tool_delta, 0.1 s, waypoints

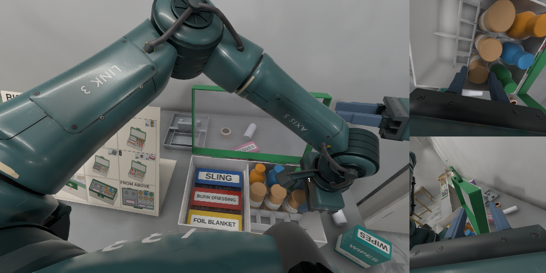R 303 283 339, -86 22 45, 50 22 84, 47. L 231 446 216, 2 99 13, 12 -13 98, 43. Base. Head 21 47. Camera 553, 0 73 68, 100 0 0

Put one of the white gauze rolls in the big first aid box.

R484497496498492505500 L500500497502501499500 B500500500
